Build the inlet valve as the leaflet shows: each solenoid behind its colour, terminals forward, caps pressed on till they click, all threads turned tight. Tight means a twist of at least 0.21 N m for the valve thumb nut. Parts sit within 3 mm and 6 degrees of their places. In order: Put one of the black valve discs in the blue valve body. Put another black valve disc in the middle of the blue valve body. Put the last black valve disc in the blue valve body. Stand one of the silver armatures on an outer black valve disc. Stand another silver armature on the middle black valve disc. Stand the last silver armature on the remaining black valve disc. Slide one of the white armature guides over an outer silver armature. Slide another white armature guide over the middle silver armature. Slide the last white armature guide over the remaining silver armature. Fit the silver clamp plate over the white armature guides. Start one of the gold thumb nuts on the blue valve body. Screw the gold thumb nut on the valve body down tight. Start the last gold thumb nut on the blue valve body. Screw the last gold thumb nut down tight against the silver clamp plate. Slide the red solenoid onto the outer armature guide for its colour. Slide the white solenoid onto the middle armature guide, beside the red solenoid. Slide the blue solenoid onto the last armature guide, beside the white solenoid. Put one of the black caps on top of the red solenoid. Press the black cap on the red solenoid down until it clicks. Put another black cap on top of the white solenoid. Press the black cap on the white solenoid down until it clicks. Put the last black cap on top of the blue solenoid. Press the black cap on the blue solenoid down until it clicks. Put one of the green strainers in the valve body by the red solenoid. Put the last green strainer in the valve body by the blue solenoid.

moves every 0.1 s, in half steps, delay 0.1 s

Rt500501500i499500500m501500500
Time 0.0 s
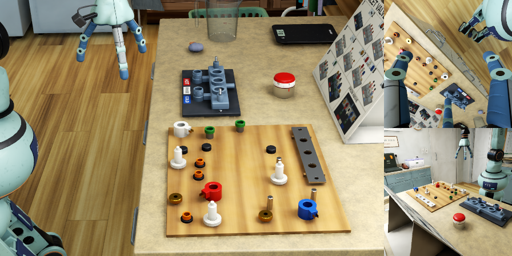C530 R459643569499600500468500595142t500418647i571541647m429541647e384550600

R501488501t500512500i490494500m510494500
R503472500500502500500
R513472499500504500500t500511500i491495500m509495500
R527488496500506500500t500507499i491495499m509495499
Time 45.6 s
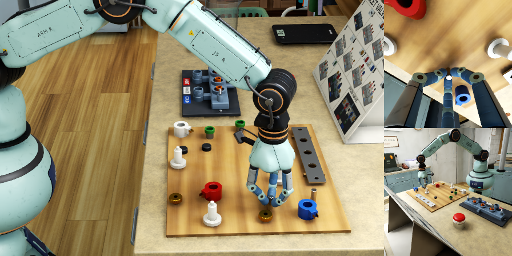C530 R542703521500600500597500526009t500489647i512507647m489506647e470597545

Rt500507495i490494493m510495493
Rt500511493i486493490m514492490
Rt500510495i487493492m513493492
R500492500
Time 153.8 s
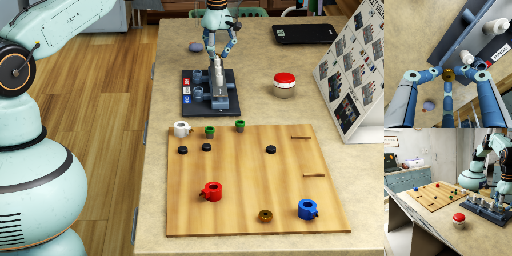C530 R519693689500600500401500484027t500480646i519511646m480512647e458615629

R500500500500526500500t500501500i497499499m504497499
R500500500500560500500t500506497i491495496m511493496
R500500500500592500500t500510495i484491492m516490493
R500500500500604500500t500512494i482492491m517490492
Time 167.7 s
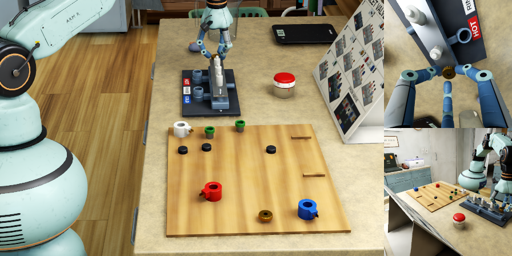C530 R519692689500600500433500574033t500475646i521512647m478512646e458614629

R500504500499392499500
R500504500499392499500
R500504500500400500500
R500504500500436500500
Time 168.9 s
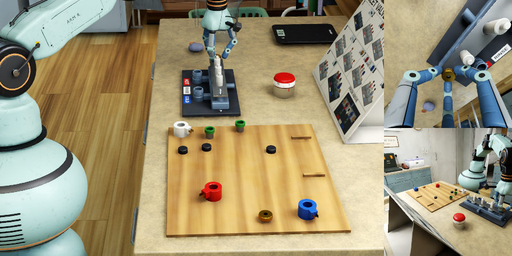C530 R519693689500600500401500484028t500478647i519511647m480511647e458615629

R500500500500504500500t500506500i499500500
R500500500500512500500m500500499
R500502500500526500500t500504497i493496496m509495496
R500502500500560500500t500508495i486492493m515491493
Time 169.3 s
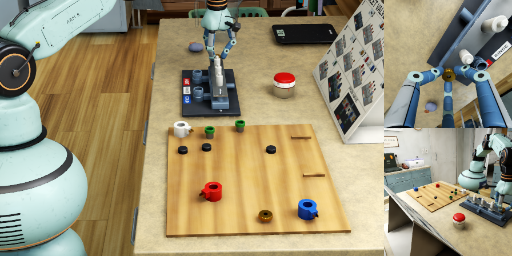C530 R519693689500600500400500491026t500482648i519511647m480512647e458615629

R499500499500592500500t500512493i480490490m520488490
R500500500500604500500m518489491
R500500500501608501500i481492491m517489491
R500500500501608501500i481493491
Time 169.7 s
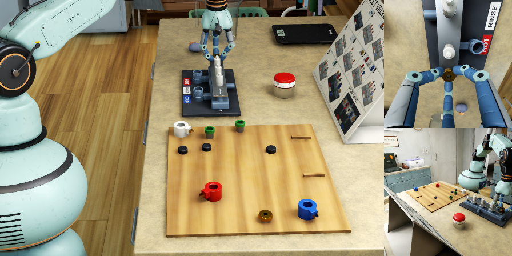C530 R519694689500600500417500556023t500482646i518509647m483511646e458615629

R501500501500610500500
R501498501500608500500m516489492
R501498501500610500500
R503500500500608500500
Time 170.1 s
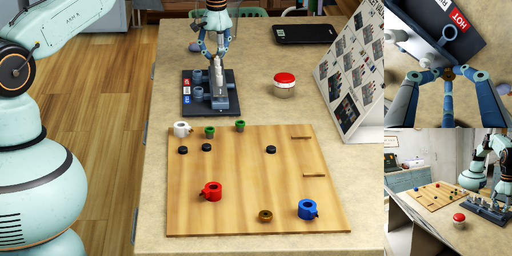C530 R518694689500600500485500599023t500482646i519509647m483511646e458614629

R503500500501610499500
R503500500503608500500
R504500501501610501500i480495491m514489492
R504500501500610500500
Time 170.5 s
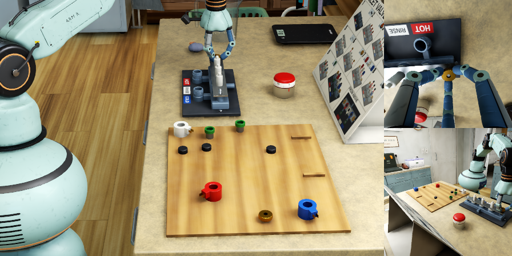C530 R518694689500600500563500578023t500482646i519508647m484510647e458614629

R504500501500610500500i479495490
R504500499500608500500
R504500499500602500500
R504500499501564499500
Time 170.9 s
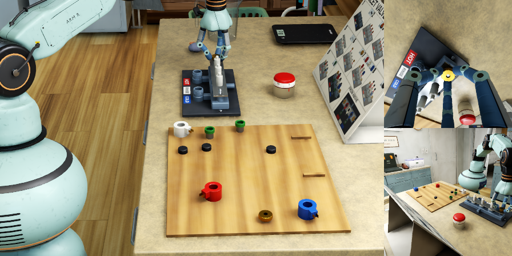C530 R518694689500600499600500507023t500481646i518509646m483509647e458615629

R504500499501522499500
Ri482494492m516492492
hold
Rt500511495i486495494m512494494
R504500499500498500500t500504498i495498498m504498498
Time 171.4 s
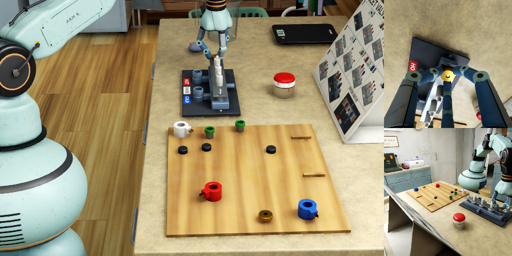C530 R518694689500600500599500487023t500481646i517509646m482509647e458614629

R504500499500496500500t500499500i501501500m499500500
R503500497500484500500t500497500i503502500m497501500
R503500497500464500500t500496500i504503500m496503500
R503498497500434500500
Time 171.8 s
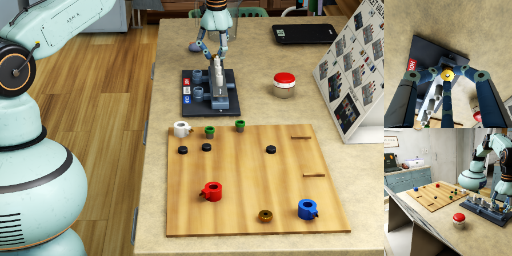C530 R519694689500600500600500496028t500477647i519510647m480509647e458615629

R501496499499406499500
R500494500499394499500
R499494501500392500500m500501500
R500496500500394500500i500501500
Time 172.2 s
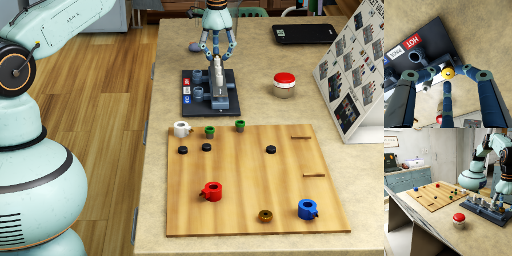C530 R519693689500600500579500562034t500475647i522512647m477511647e458614629

R500498500500392500500t500499500
R500498500499394499500
R500500500499392499500m500501500
R500500500500392500500
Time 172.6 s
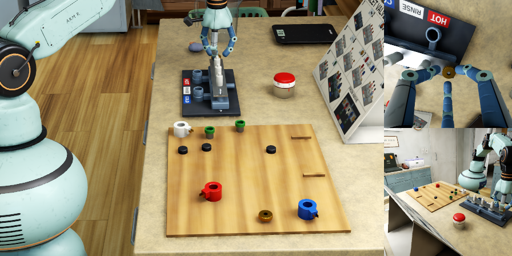C530 R519692689500600500509500600034t500474647i522512647m478512647e458614629

R500500500500392500500
R500500500499392499500
R500502500499392499500
R500504500500390500500
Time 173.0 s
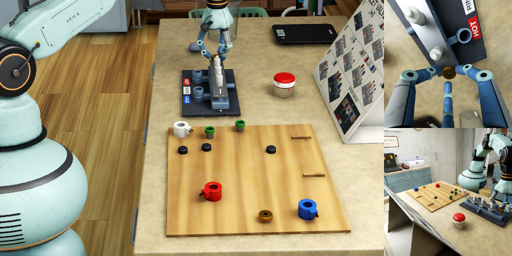C530 R519692689500600500433500575035t500474647i522513647m478513647e458614629

R500506500500392500500
R500506500499392499500
R500504500499398499500
R500502500500438500500
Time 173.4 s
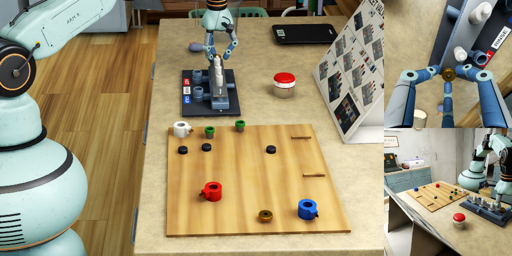C530 R519693689500600500400500502035t500474647i522513647m478513647e458615629

R500502500500478500500
hold
hold
R500500500500502500500t500506500i495497500m505497500
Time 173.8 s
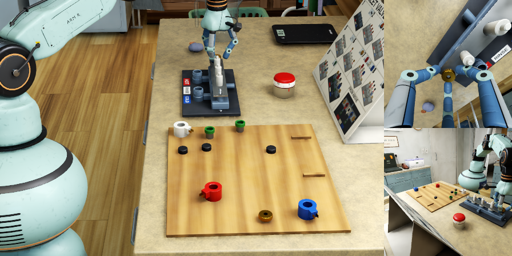C530 R519694689500600500401500484035t500474647i522513647m478513647e458615629

hold
R500500500500502500500
R500500500500504500500t500506500i495497500m500500499
R500500500500512500500t500506500i499500500
